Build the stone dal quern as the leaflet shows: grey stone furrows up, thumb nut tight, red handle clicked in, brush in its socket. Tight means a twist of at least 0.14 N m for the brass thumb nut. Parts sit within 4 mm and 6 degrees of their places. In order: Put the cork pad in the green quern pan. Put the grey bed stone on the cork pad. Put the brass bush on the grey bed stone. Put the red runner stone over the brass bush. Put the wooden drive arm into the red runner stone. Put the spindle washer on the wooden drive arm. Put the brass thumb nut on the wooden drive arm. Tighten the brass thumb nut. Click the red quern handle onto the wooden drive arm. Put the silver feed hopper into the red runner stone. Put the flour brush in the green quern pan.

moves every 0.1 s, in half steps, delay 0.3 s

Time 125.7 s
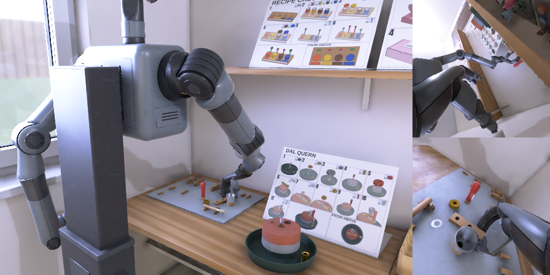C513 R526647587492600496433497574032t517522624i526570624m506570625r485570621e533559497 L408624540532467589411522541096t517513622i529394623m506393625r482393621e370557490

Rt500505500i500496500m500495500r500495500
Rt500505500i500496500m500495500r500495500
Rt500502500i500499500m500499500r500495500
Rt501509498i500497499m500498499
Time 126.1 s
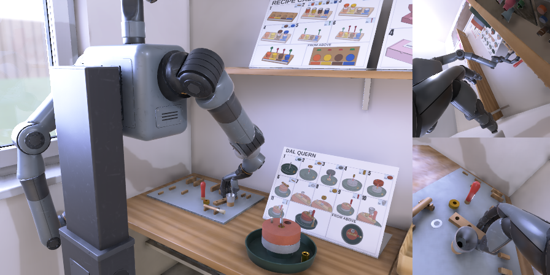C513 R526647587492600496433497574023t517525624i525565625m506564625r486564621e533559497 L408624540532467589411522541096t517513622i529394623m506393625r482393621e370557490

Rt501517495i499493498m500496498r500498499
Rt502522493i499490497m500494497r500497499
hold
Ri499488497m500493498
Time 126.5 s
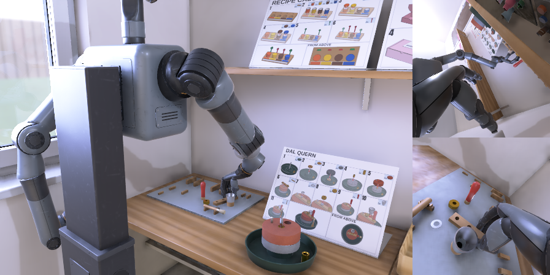C513 R526647587492600496433497574020t517526624i525564625m506562625r486560621e533559497 L408624540532467589411522541096t517513622i529394623m506393625r482393621e370557490

hold
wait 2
R500486498
R502468498
R505450491
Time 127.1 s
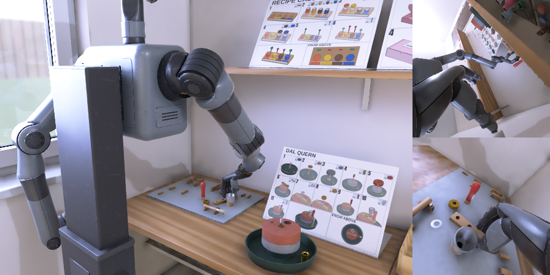C513 R526647587491600496433497574019t517527624i525563625m506561625r486559621e533559497 L408624540532467589411522541096t517513622i529394623m506393625r482393621e370557490

R507440481500502500500
R516448459500514500500
R525460440500528500500
R530464419500534502500
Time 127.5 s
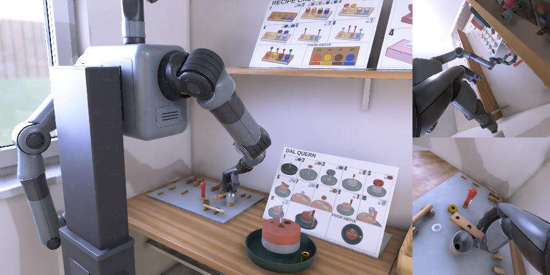C513 R526637585492600496433497574019t517527624i525563625m506562625r486560621e539560488 L408624540532467589411522541096t517513622i529394623m506393625r482393621e370557490

R539464405500536502500
R538462403500536502500
R538464403500536500500
R537466406500536500500
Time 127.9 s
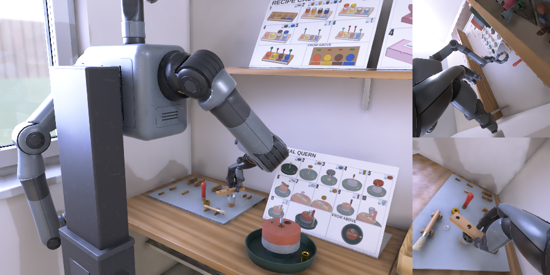C513 R533629569491600499452496588019t517528623i525564625m506562625r486559621e546563463 L408624540532467589411522541096t517513622i529394623m506393625r482393621e370557490

R536468406500536502500
R538470403500538502500
R538472403500538500500
R538476405500536500500t500520494i499488495m500493497r500496499
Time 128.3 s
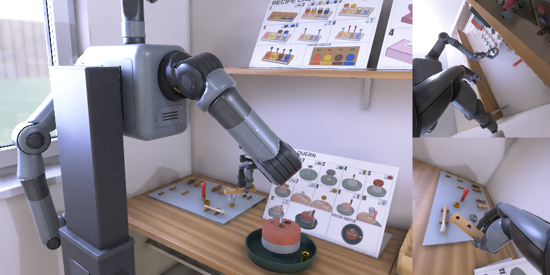C513 R541620549491600502478496597019t517528623i525564625m506562625r486559621e545561436 L408624540532467589411522541096t517513622i529394623m506393625r482393621e370557490

R538480405500536500500
R539482405500536500500
R538484403500538500500
R540486403500538502500e434468425
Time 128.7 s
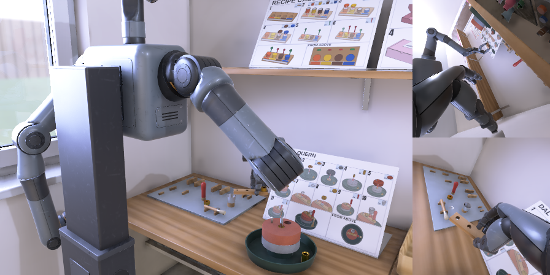C513 R549615528491599506506495600019t517527623i525563624m506561625r486559622e538554414 L408624540532467589411522541096t517513622i529394623m506393625r482393621e370557490

R540490403500536502500
R540492403498536500500
R539492405498538500500
R535492412500538500500
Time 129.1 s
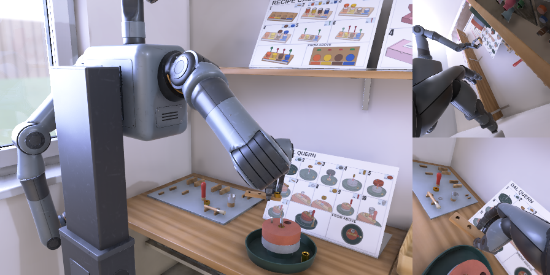C513 R557611507492599509533494594019t516527624i525563624m506561625r486559622e525546398 L408624540532467589411522541096t517513622i529394623m506393625r482393621e370557489

R533498422500534500500
R525512440500524500500
R518526457498514498500
R513532476498506498500
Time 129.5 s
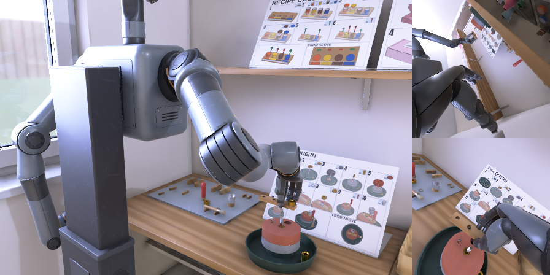C513 R564609489494599511557494582019t516527624i525563624m506561625r486559622e509541389 L408624540532467589411522541096t517513622i529394623m506393625r482393621e370557489

R505532491
R502520498
hold
hold
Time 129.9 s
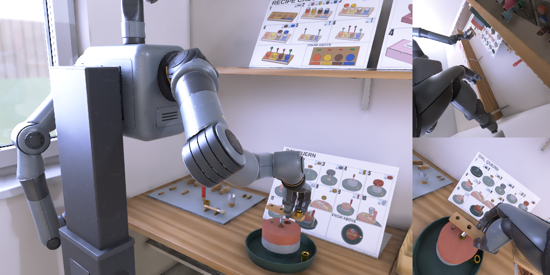C513 R566615483495599510562495578019t516527624i525563624m506561625r486559622e505542389 L408624540532467589411522541096t517513622i529394623m506393625r482393621e370557489

hold
hold
hold
hold
Re488510504
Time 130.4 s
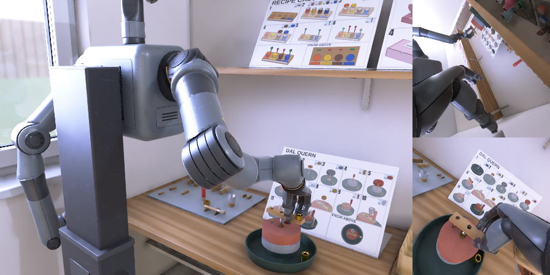C513 R566616483496599510562495579019t516527624i525563624m506561625r486559622e505542389 L408624540532467589411522541096t517513622i529394623m506393625r482393621e370557489

Rt502520494i499490497r500495498e470530513
Re457544521
Re452548527
Re450548534
Re449548540
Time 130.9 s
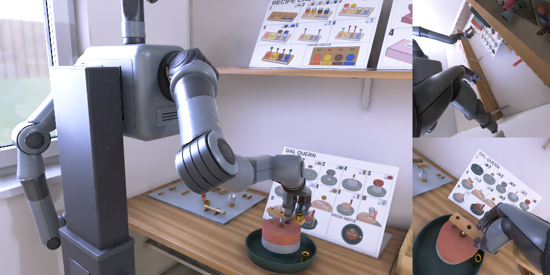C513 R566616482496599510562495578019t517527624i525563624m506561625r486559621e499548392 L408624540532467589411522541096t517513622i529394623m506393625r482393621e370557489

Re450548546
Re460540542
hold
hold
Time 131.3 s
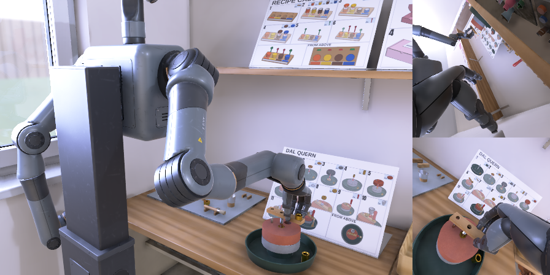C513 R567616483496599511562494578019t517527624i525563624m506561625r486559621e489558400 L408624540532467589411522541096t517513622i529394623m506393625r482393621e370557490

hold
hold
hold
hold
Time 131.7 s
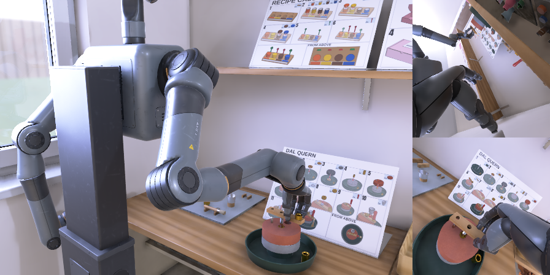C513 R567616483496599510562495578019t517527624i525563624m506561625r486559621e486561403 L408624540532467589411522541096t517513622i529394623m506393625r482393621e370557490

hold
hold
R500500500500500502500
R502504502501498506500
R505506503501494508500
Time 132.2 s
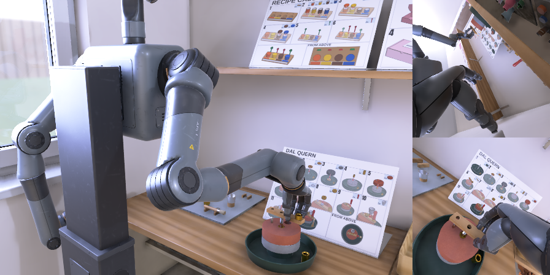C513 R567616483496599510562495578019t517527624i525563624m506561625r486559621e486561403 L408624540532467589411522541096t517513622i529394623m506393625r482393621e370557490

R505508503501496506500
R502510500
R500510500
R498510500
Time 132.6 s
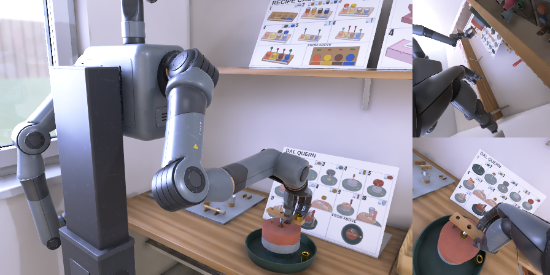C513 R567617483491599511560497580019t517527624i525563624m506561625r486559621e490561402 L408624540532467589411522541096t517513622i529394623m506393625r482393621e370557490

R498512500
R500512502
R502512502
R500510500
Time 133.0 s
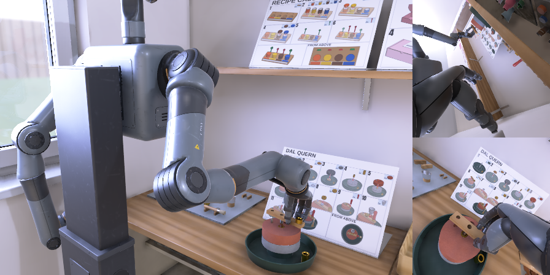C513 R567619483491599511560497580019t517527624i525563624m506561625r486559621e490561403 L408624540532467589411522541096t517513622i529394623m506393625r482393621e370557490

R500510500
R500510500
R500510500
R500512500t500520494m500494498e497506507
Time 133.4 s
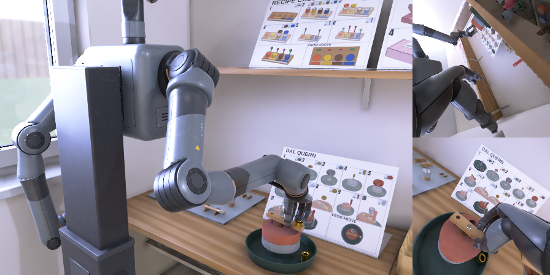C513 R567622483491599511560497580019t517527624i525563624m506561625r486559621e490562403 L408624540532467589411522541096t517513622i529394623m506393625r482393621e370557490

R500512502e497508509
R500510502
R500510500
R500512500
